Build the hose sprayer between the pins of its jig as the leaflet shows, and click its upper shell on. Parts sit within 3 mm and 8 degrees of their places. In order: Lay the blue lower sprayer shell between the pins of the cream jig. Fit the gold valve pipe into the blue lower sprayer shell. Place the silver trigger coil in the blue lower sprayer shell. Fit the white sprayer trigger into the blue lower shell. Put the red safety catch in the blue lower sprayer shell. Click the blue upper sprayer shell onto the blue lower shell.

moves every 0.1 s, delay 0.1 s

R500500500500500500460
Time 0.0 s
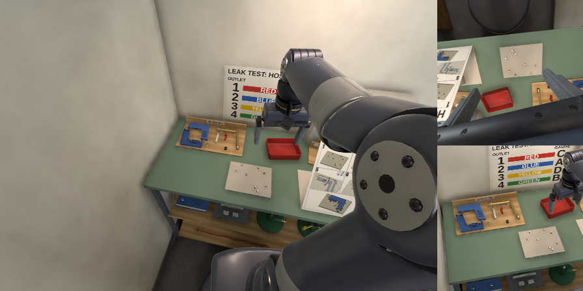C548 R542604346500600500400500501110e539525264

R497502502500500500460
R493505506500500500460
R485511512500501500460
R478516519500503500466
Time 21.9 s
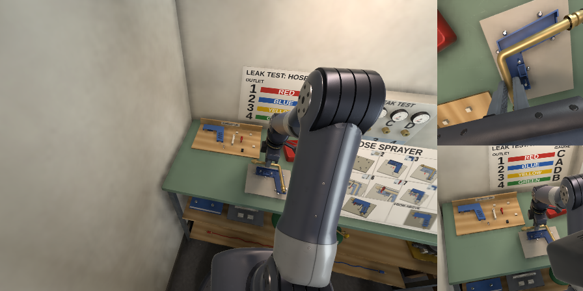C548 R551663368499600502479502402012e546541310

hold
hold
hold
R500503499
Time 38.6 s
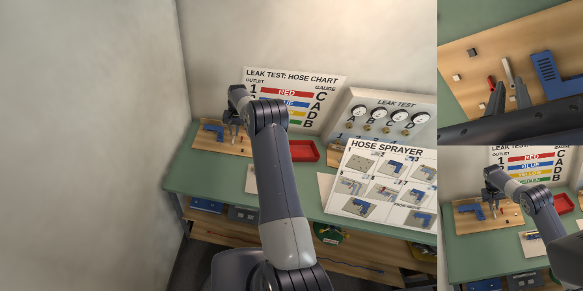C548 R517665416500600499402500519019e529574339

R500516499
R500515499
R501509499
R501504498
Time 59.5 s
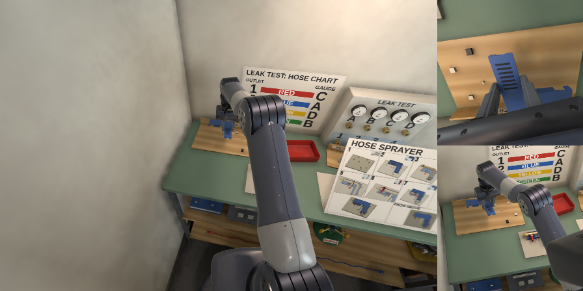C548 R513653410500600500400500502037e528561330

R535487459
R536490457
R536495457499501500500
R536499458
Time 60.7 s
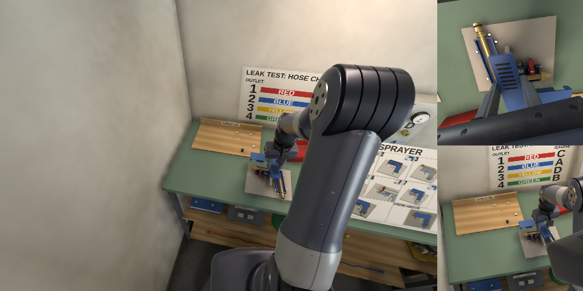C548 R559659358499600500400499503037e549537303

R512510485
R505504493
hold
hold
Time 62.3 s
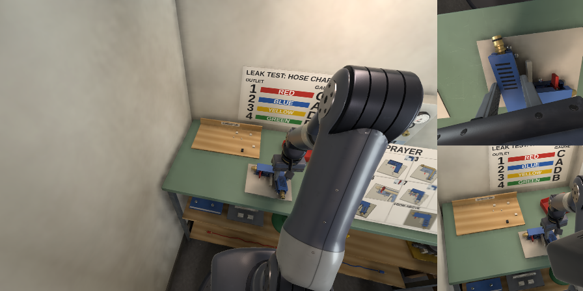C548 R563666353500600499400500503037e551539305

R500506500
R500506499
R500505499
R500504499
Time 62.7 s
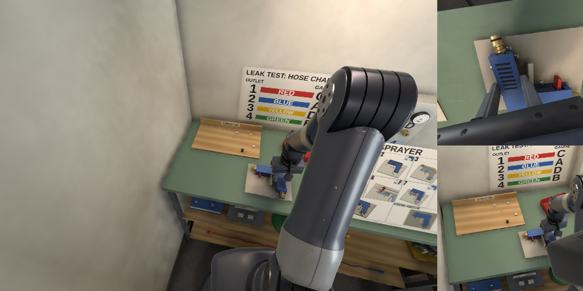C548 R563669353500600500400500503037e552540307

R500505500
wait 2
R500502500
R500500499
R500497499
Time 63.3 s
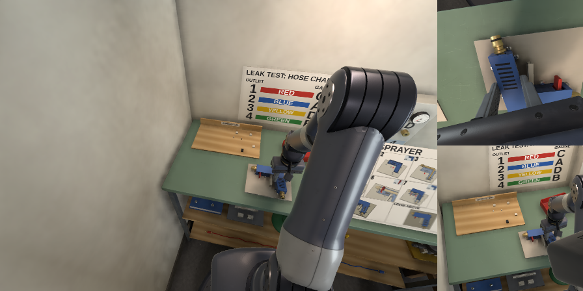C548 R563668353500600500400500503037e552540307

R500495499
hold
hold
hold
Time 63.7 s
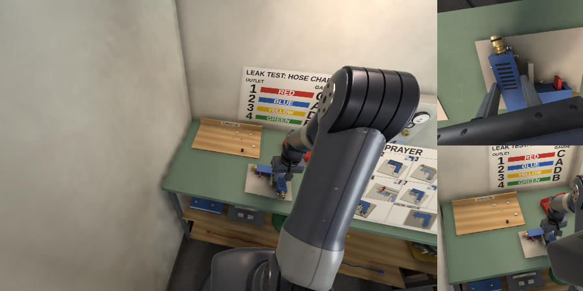C548 R563667353500600500400500503037e551539306

R500501500
R500503500
hold
hold
R500500499500499500519
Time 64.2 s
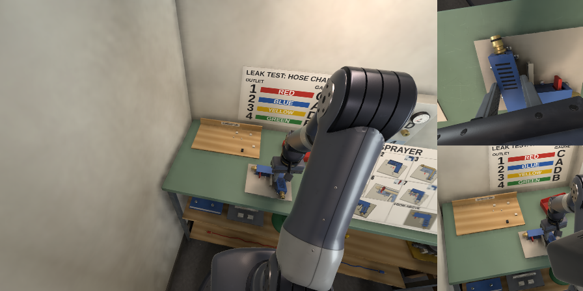C548 R563668353500600500400500504037e552540307

hold
hold
hold
R500498500
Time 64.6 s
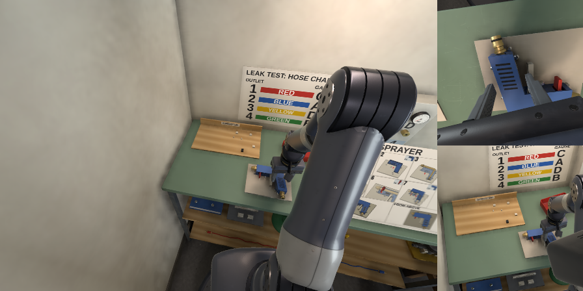C548 R563669353500600500400500503056e552540307

R500493500
R500487499
R501478499
R500469498
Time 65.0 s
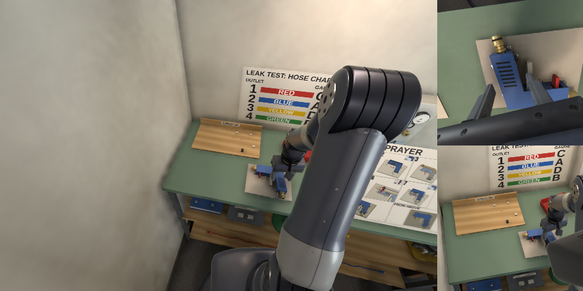C548 R563664353500600500400500503056e550537303

R499461493
R498457488
R497460482
R496468480
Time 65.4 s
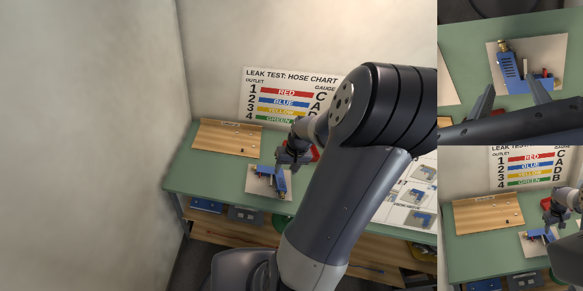C548 R562647350500600501400500503056e546530287

R496478483
R498487489
R499494495
hold
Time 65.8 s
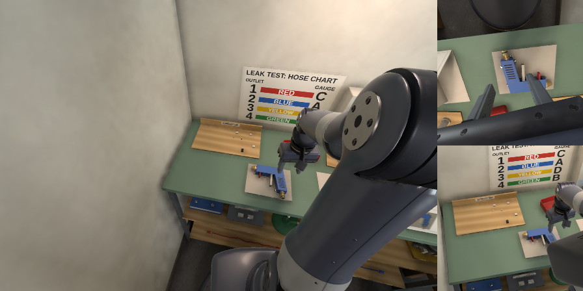C548 R561639344500600500400500503056e544528279

hold
hold
hold
hold
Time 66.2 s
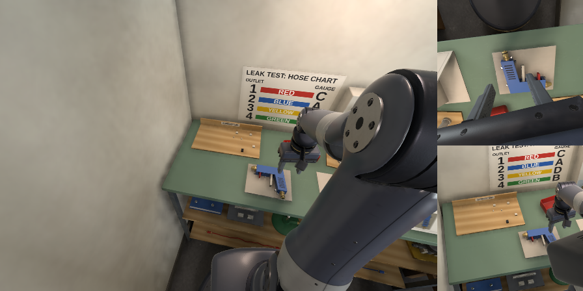C548 R561639344500600500400500503056e544528279

hold
hold
hold
hold
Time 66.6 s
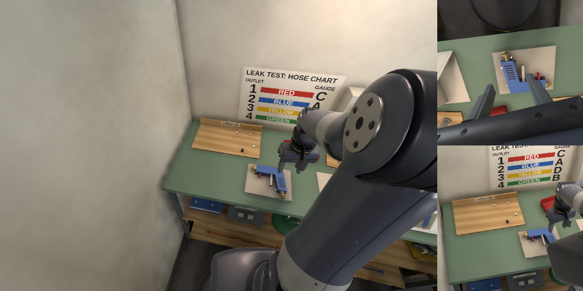C548 R561639344500600500400500503056e544528279

done
